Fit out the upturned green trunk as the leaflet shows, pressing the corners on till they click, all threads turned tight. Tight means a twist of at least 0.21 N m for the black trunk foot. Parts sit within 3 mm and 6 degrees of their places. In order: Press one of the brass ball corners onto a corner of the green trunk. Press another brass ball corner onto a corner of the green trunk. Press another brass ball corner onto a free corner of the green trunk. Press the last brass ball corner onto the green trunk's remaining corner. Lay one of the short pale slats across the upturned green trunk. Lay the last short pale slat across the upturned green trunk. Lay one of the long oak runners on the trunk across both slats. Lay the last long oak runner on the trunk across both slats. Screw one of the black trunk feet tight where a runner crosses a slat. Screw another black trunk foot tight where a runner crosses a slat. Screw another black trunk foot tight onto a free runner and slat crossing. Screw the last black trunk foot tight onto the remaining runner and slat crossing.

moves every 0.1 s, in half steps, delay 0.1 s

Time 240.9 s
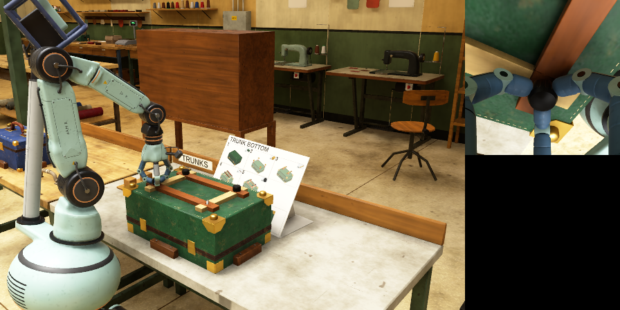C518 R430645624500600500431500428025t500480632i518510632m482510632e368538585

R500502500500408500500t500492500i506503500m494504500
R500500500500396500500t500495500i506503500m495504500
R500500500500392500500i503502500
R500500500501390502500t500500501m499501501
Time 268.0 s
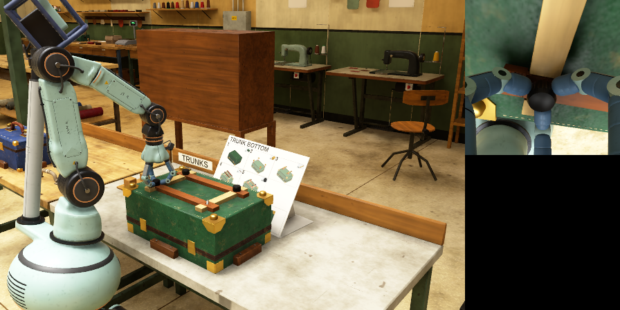C518 R431646624500600500543500410022t500480631i516508632m483511632e369538585

R501498502500576500500t500516490i476488479m525484478
R501498502500574500500t500516489i473489477m524483477
R501498502500548500500t500517488i471490475m523480476
R501498502500518500500t500516489i471494477m520478478
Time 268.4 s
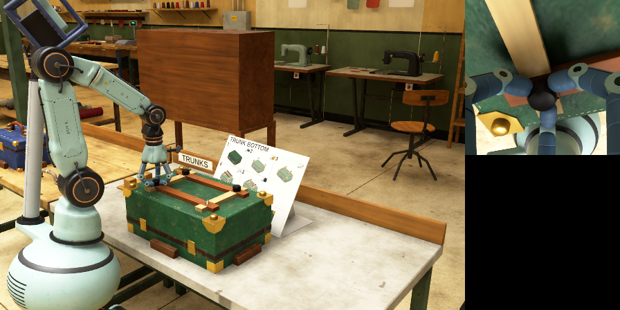C518 R430646624500600500499500400023t500481631i519503632m487515632e369538585

Rt500514490i472496479m518478480
Rt500513491i473498481m516478482
R501500502500506500500t500511492i475499483m514478484
R501500502499526498500t500511493i475500484m513478485
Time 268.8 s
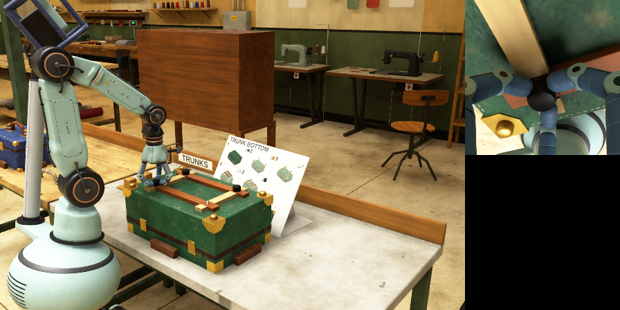C518 R430646624499600500494500400023t500481631i518503632m487515632e369538585

R501500502499544498500t500510493i476502485m512478485
R499500502500534500500i476503486m511477486
Rt500509494i477505487m510475486
R497500503502506499500i477506487m509475486
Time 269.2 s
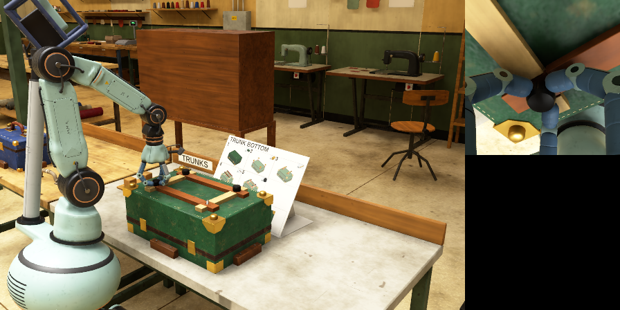C518 R431646624500600500474499403022t500481631i518502632m488517632e369538585

Rm508474486
Ri477507488
R497500503500502500500t500507496i482504491m508480490
Rt500502499i495500498m504494498
Rt500499500i501500500m499500500
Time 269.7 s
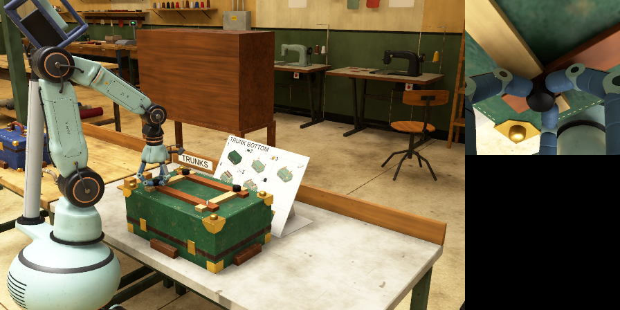C518 R431646624500600500474500403022t500481631i518502632m488516632e369538585

Rt500497500i503502500m497502500
R499500502t500495500i504503500m494502500
Rt500489501i510510500m487503500
Rt500492501i508512500m489499500
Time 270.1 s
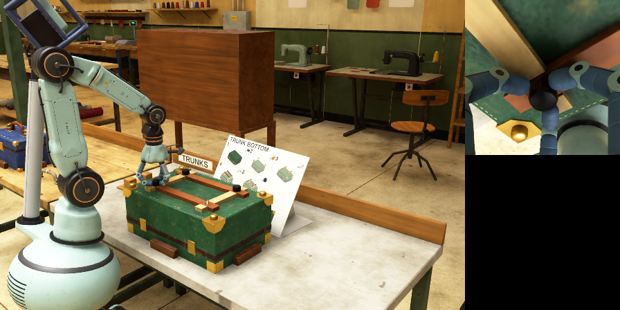C518 R430646625500600500473500404034t500475632i523506632m482519633e369538585

Ri504509501m492498500
Rm497497500
R500488500i499502500
R500464500m499499500
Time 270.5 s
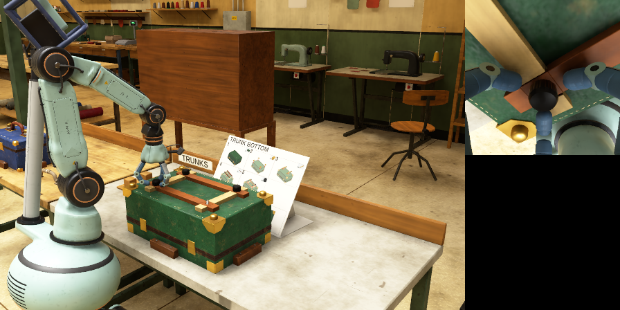C518 R430646625500600500473500404045t500470632i527514633m475516633e369538585

R502448506500492500500
R505444517500478500500
R508454529500466500500
R511474539500464500500
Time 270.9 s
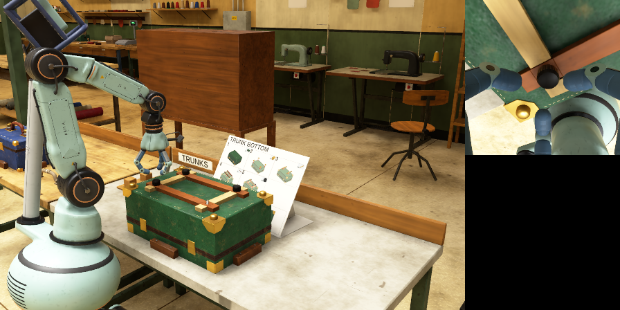C518 R431635627500600500484500401045t500470632i527515632m474516633e365538582

R510488543500464500500
R510494545500464500500
R508498545501464502500
R509502547501464502500
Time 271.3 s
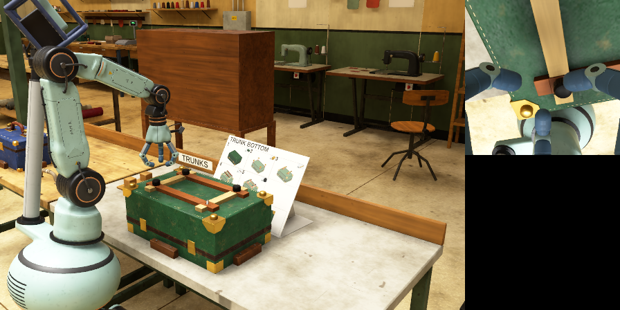C518 R433632638500600500515500401045t500470632i527515632m474516633e374537585

R511504547500464500500
R510504545502464499500
R510504545502464499500
R510506545502464499500
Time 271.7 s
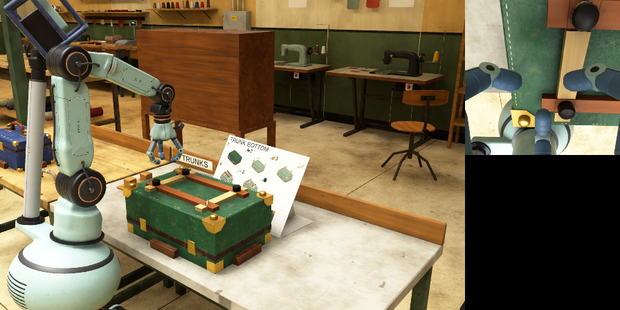C518 R435632647500600500539500408045t500470632i527515632m474516633e379537588

R510506545502464499500
R510506545500464500500
R508508543500464500500
R508508545502464501500
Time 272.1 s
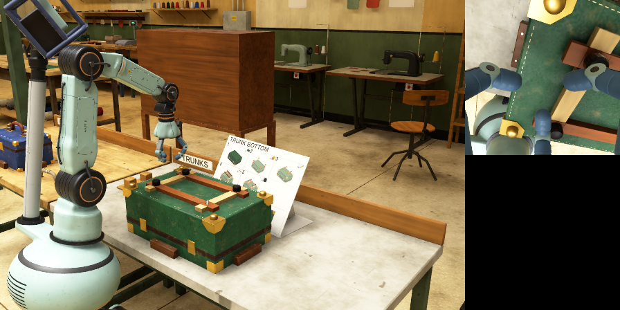C518 R438634658500600499566499425045t500470632i527515632m474516633e388538596

R510508545502464501500
R510510545500464500500
R510510545500464500500
R510510543502464499500
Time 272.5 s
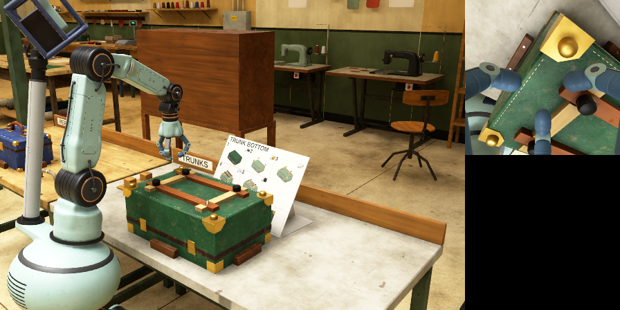C518 R440636668500600499584500446045t500470632i527515632m474516633e393540604

R510510543502464499500
R510510545500464500500
R510512545500464500500
R508514543502464499500
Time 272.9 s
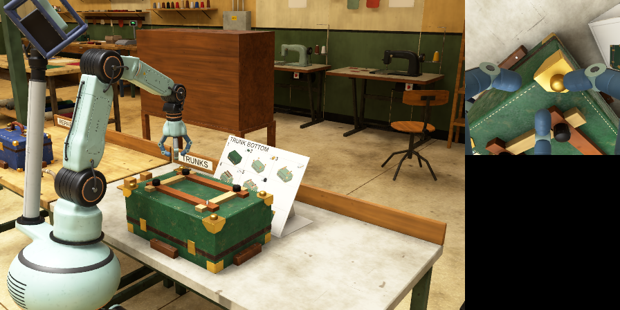C518 R442638677500600499595500468045t500470632i527515632m474516633e397542610

R507514542502464499500
R510514543500464500500
R510514545500464500500
R510516543502464499500
